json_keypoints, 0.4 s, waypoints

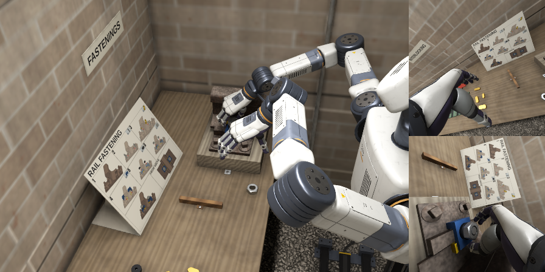R 490 -493 157, 15 -31 -94, 89 45 0, 52, tips 10 14 124, 24 81 125, 6 81 125, -10 40 66, -21 39 59. L 445 -71 399, 0 0 -100, -100 0 0, 96, tips 15 12 123, 21 -106 124, 4 -106 125, -13 -107 122, -28 -104 102. Base. Camera 457 796 1223, 8 -74 -66, -100 -6 -6
{"right": {"points": [471.1, -456.5, 269.6, 457.6, -509.4, 156.9, 521.5, -477.2, 156.8], "thumb": [10.3, 14.1, 123.8], "index": [23.7, 80.5, 125.4], "middle": [6.1, 80.7, 125.3], "ring": [-9.7, 40.0, 66.0], "little": [-21.1, 39.3, 59.4]}, "left": {"points": [445.3, -70.8, 519.0, 387.3, -70.7, 399.0, 503.3, -70.7, 399.0], "thumb": [15.0, 12.0, 123.1], "index": [21.1, -105.6, 124.2], "middle": [3.9, -106.2, 125.3], "ring": [-12.6, -106.9, 121.5], "little": [-28.2, -104.4, 102.2]}, "base": [0.0, 0.0, 0.000]}

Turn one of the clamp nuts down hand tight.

{"right": {"points": [463.4, -449.6, 270.3, 449.0, -503.0, 157.7, 514.5, -470.0, 157.6], "thumb": [14.5, 12.6, 124.1], "index": [23.6, 80.4, 125.3], "middle": [6.1, 80.6, 125.3], "ring": [-9.8, 39.9, 66.0], "little": [-20.7, 39.3, 59.1]}, "left": {"points": [446.0, -68.6, 519.0, 388.0, -68.6, 399.0, 504.0, -68.6, 399.0]}, "base": [0.0, 0.2, 0.001]}
